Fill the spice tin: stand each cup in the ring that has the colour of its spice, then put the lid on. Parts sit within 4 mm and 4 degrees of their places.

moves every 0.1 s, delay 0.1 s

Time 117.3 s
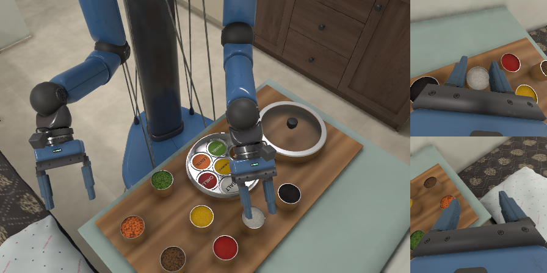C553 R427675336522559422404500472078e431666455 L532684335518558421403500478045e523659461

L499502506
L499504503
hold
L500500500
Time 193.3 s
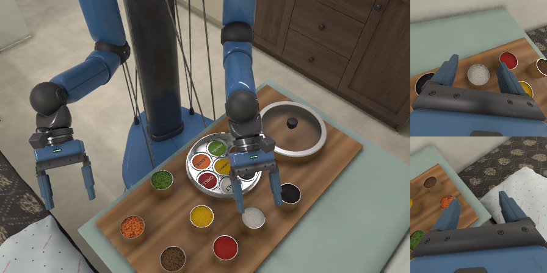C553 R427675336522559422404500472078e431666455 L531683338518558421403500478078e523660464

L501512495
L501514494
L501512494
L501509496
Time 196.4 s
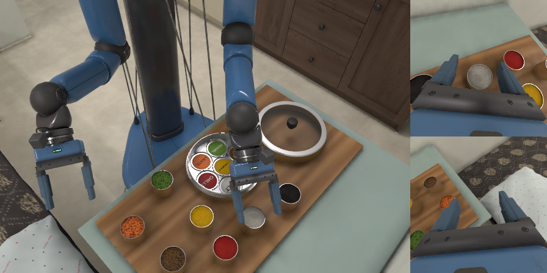C553 R427675336522559422404500472078e431666455 L532690335518558421403500478078e523659461

L500502499
hold
hold
hold
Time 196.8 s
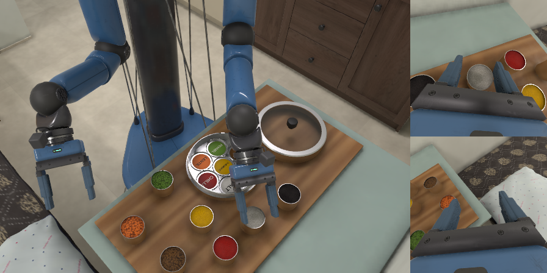C553 R427675336522559422404500472078e431666455 L532690334518558421403500478055e523659461

hold
hold
hold
L500492501
L500484501500500500533
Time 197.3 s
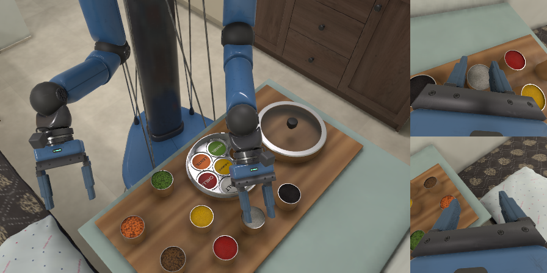C553 R427675336522559422404500472078e431666455 L532690334518558421403500478045e523659461

L499479504
L498478507
L498489508
L499501506
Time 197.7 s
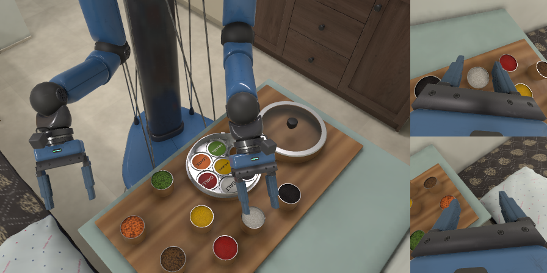C553 R427675336522559422404500472078e431666455 L531681337518558421403500478064e523659462

L500504503
hold
hold
hold
L500507498
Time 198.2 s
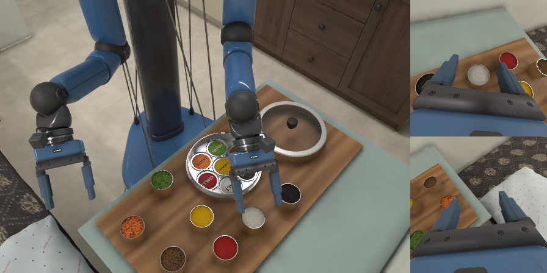C553 R427675336522559422404500472078e431666455 L531683338518558421403500478078e523660464

L501513495
L501514494
L501512494
L501509496
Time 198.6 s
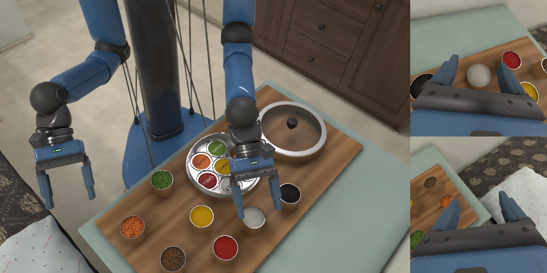C553 R427675336522559422404500472078e431666455 L531687336518558421403500478078e523659462

L501506498500500500467
L500503499
L500502499
hold
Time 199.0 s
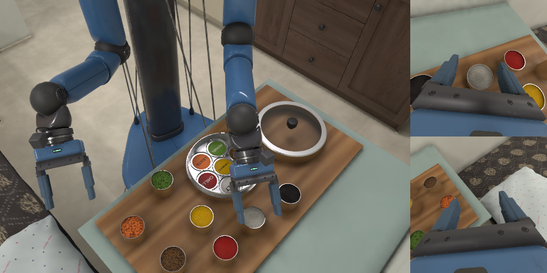C553 R427675336522559422404500472078e431666455 L532690335518558421403500478076e523659461

hold
hold
hold
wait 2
L500492501
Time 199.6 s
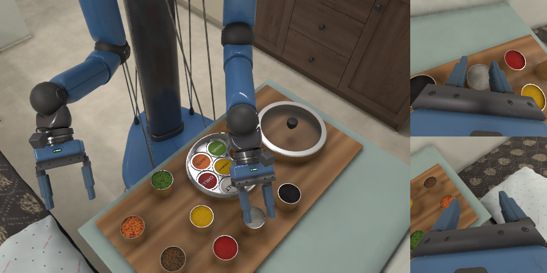C553 R427675336522559422404500472078e431666455 L532690334518558421403500478045e523659461

L500484501500500500533
L499479504
L498478507
L498489508
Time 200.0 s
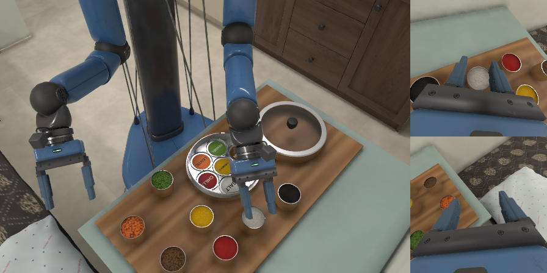C553 R427675336522559422404500472078e431666455 L532685335518558421403500478049e523659461

L499501506
L500504503
hold
hold
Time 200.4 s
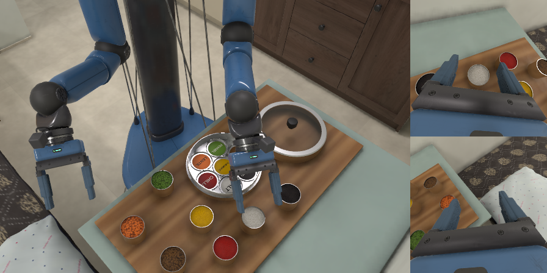C553 R427675336522559422404500472078e431666455 L531683338518558421403500478078e523660463

hold
L500506498
L501513495
L502514494
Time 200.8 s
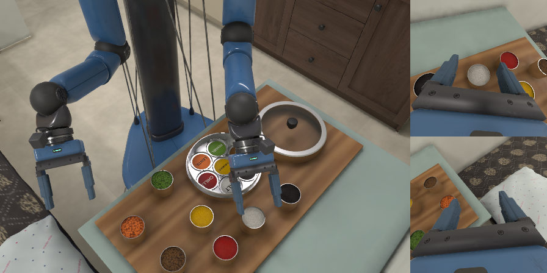C553 R427675336522559422404500472078e431666455 L531685337518558421403500478078e523660463

L501512494
L500509496
L500506498500500500467
L500503499
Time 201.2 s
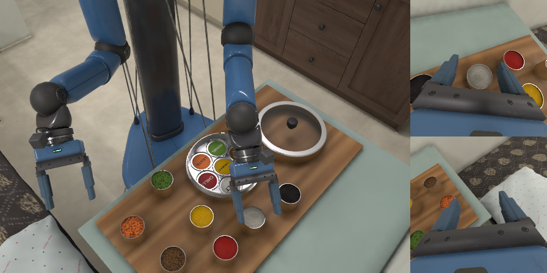C553 R427675336522559422404500472078e431666455 L532690335518558421403500478078e523659461

L501502499
hold
L500500500
hold
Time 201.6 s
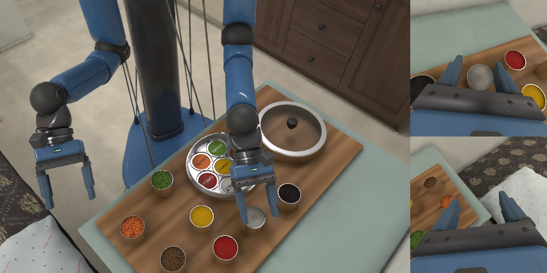C553 R427675336522559422404500472078e431666455 L532690334518558421403500478055e523659461

hold
hold
hold
L500492501
L500484501500500500533
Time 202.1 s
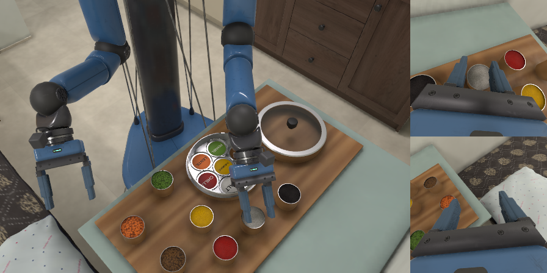C553 R427675336522559422404500472078e431666455 L532690334518558421403500478045e523659461

L499479504
L498478507
L498489508
L499501506
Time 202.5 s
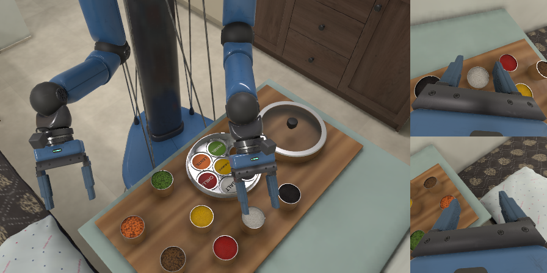C553 R427675336522559422404500472078e431666455 L531681337518558421403500478067e523659462

L500504503
L500502501
hold
hold
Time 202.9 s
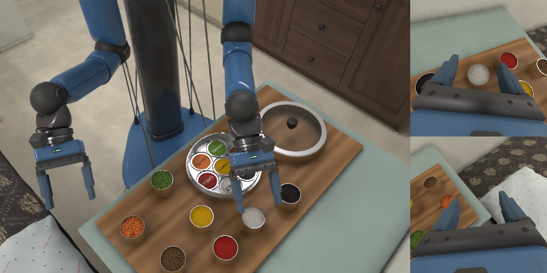C553 R427675336522559422404500472078e431666455 L531683338518558421403500478078e523660464

L501506497
L502512495
L502514494
L501512494
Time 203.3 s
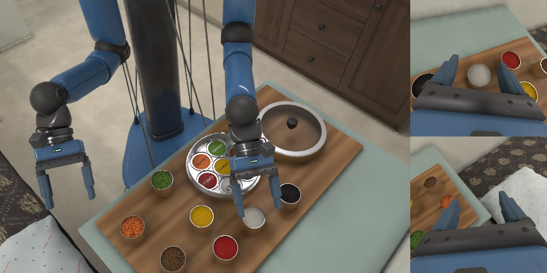C553 R427675336522559422404500472078e431666455 L532686336519558421403500478078e523659463

L500509495
L500506498500500500467
L500503499
L500502499
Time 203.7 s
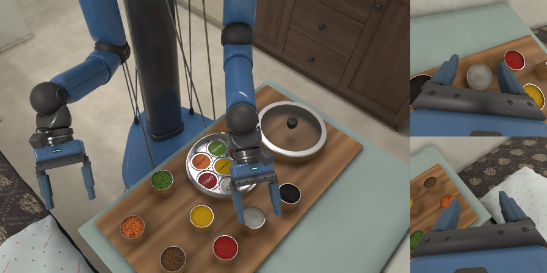C553 R427675336522559422404500472078e431666455 L532690335519558421403500478078e523659461

hold
L500500500
hold
hold
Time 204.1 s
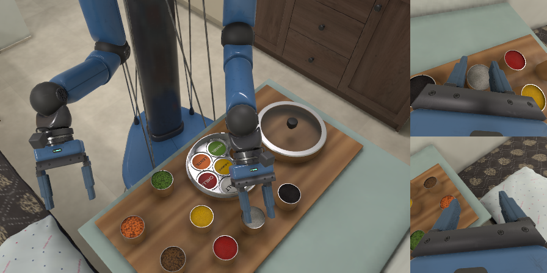C553 R427675336522559422404500472078e431666455 L532690334519558421403500478045e523658461

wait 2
L500492501
L500484501500500500533
L499479504
L499478507
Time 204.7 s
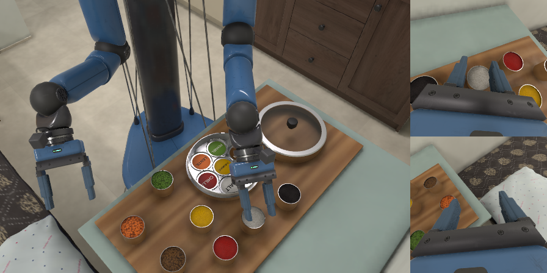C553 R427675336522559422404500472078e431666455 L532687335519558421403500478045e523659461

L499489508
L499501507
L499504503
hold
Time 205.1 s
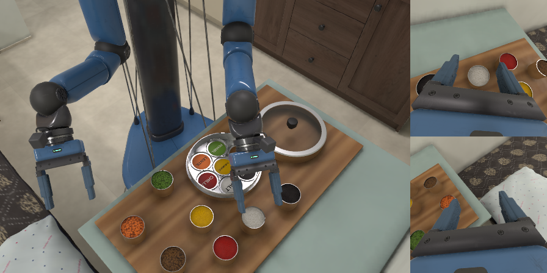C553 R427675336522559422404500472078e431666455 L531682337518558421403500478076e523660463

L500501500
hold
hold
hold
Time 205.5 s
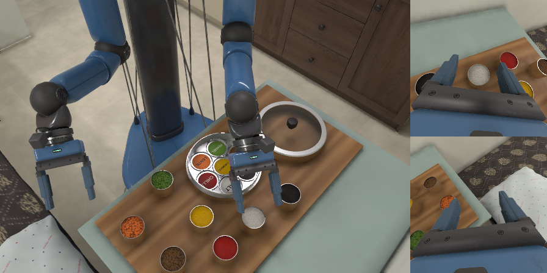C553 R427675336522559422404500472078e431666455 L531683338518558421403500478078e523660464

L501506497
L501512495
L501513494
L501512494
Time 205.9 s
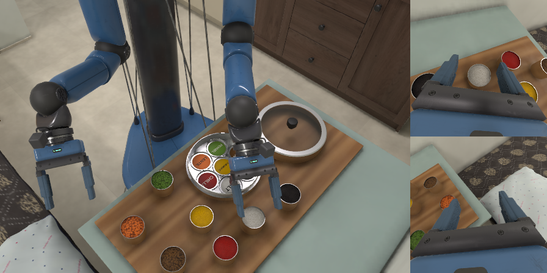C553 R427675336522559422404500472078e431666455 L531686336519558421403501478078e523659463

L501509496
L501506498500500500467
L500503499
L500502499
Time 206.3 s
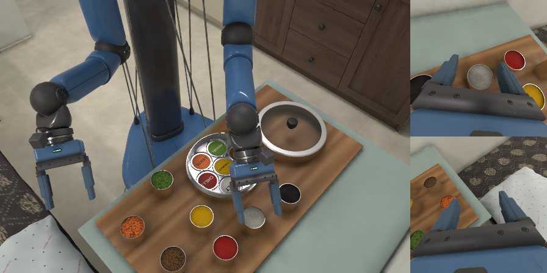C553 R427675336522559422404500472078e431666455 L532690335519558421403501478078e523659461

hold
L500500500
hold
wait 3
L500492501
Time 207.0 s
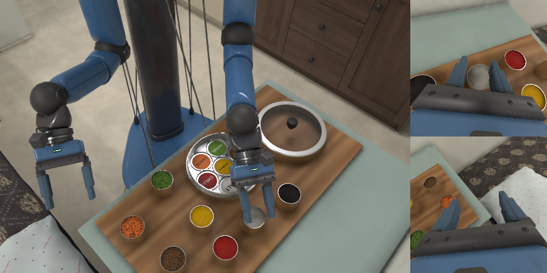C553 R427675336522559422404500472078e431666455 L532690334519558421403501478045e523659461

L500484501500500500533
L499479504
L498478507
L498489508
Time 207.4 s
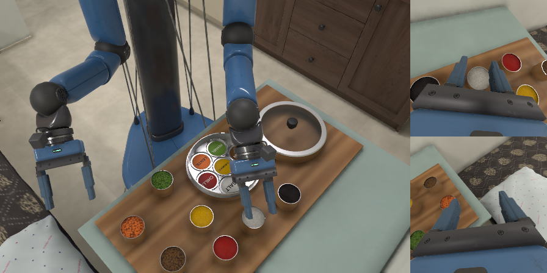C553 R427675336522559422404500472078e431666455 L532685335519558421403500478045e523659461

L499501506
L500504503
hold
hold
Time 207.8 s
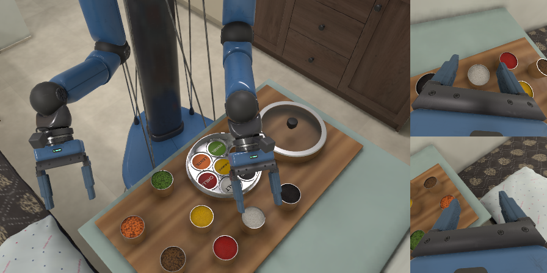C553 R427675336522559422404500472078e431666455 L531683338519558421403501478078e523660464

hold
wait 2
L500507497
L501513495
L501514494
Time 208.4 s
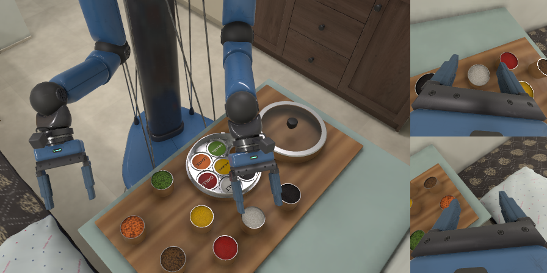C553 R427675336522559422404500472078e431666455 L531684337519558421403501478078e523659463

L501512494
L501509496
L500506498500500501467
L500503499
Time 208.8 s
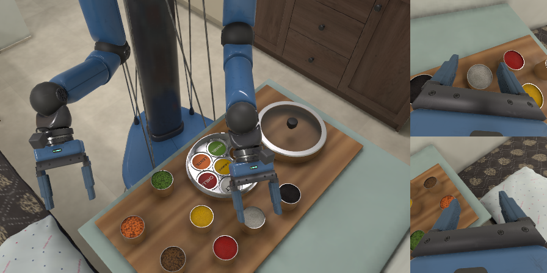C553 R427675336522559422404500472078e431666455 L532689335519558421403501478078e523659461

L500502500
L500501500
hold
hold
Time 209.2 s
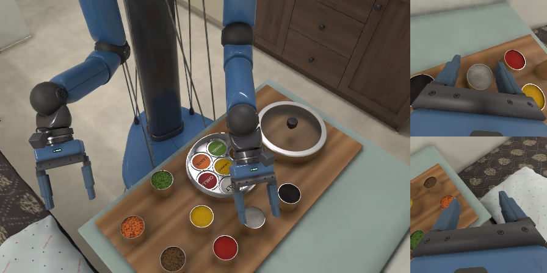C553 R427675336522559422404500472078e431666455 L532691335518558421403500478063e523659461

hold
hold
hold
L500492500
L500484501500500500533
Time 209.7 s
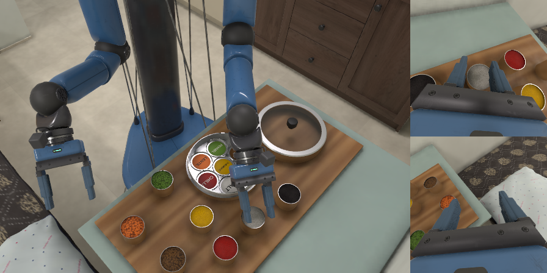C553 R427675336522559422404500472078e431666455 L532691334518558421403500478045e523659461

L499478504
L499478507
L499489508
L499502507
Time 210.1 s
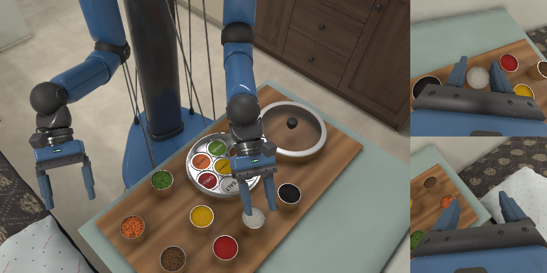C553 R427675336522559422404500472078e431666455 L531682336518558421403500478053e523659462

hold
hold
L500500500
hold
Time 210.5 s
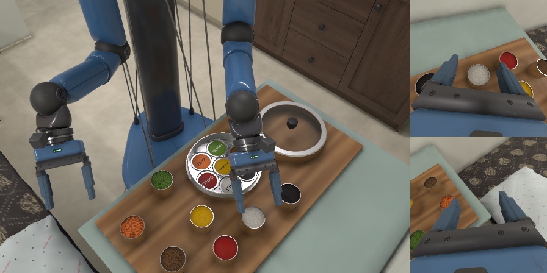C553 R427675336522559422404500472078e431666455 L531683338518558421403500478078e523660464

L500501500
L500506497
L501512495
L501514494
L501512494
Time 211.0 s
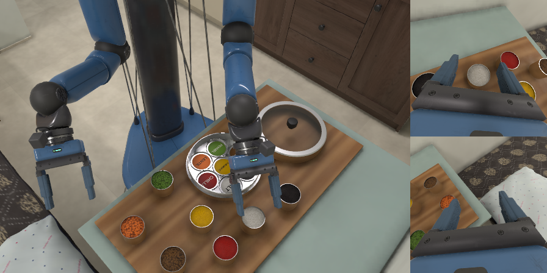C553 R427675336522559422404500472078e431666455 L531686337518558421403500478078e523659463

L501509496
L501506498500500500467
L500503499
L500502500
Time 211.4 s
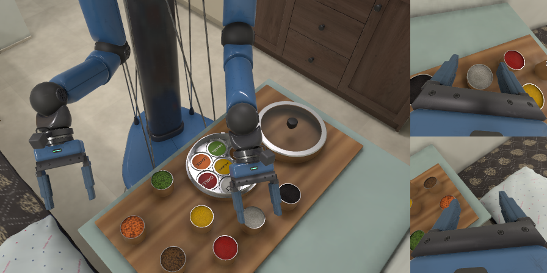C553 R427675336522559422404500472078e431666455 L532690335518558421403500478078e523659461

L500501500
hold
hold
hold
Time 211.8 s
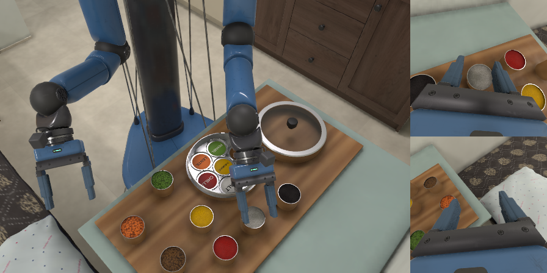C553 R427675336522559422404500472078e431666455 L532691334518558421403500478050e523659461

hold
hold
L499492500
L499484501500500500533
L499478504
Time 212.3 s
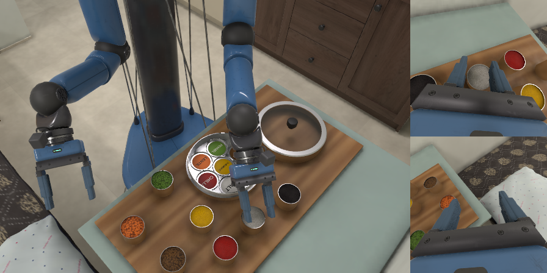C553 R427675336522559422404500472078e431666455 L532689334518558421403500478045e523659461

L499478507
L499489508
L499502507
hold
